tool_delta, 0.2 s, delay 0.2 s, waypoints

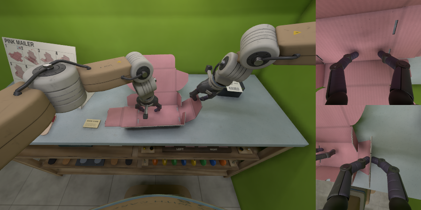R 173 422 388, -18 92 34, 98 17 5, 0, tips 0 -2 143, 0 12 145. L -43 512 394, 1 96 28, -100 1 1, 47, tips 0 32 145, 0 -32 146. Base. Head 0 50. Camera 531, 0 77 64, 100 0 0

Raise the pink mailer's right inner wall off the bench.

R500501501500500501500t500510495i500485492 L500499501499501501528t500503502i500475502 B500500500
